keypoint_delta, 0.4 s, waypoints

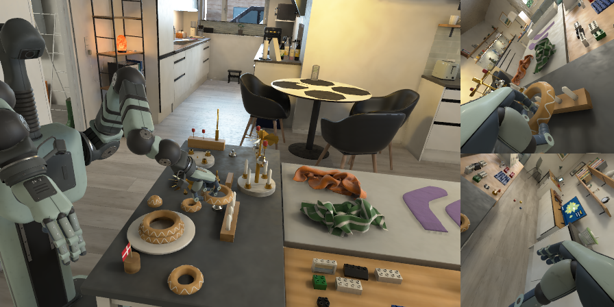R -266 371 426, 0 100 0, 83 0 -56, 81, tips 13 -10 103, 18 89 104, 3 90 105, -11 90 102. L -38 504 781, 8 100 5, -85 10 -52, 10, tips 14 -23 91, 15 -53 93, 5 -38 52, -8 -36 47. Base. Camera 616, 3 41 91, 100 -6 0

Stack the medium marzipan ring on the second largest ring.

R500500500500500500500500500 L374531473508499507495501489t501492497i502510495m500500501r500500501 B500500500
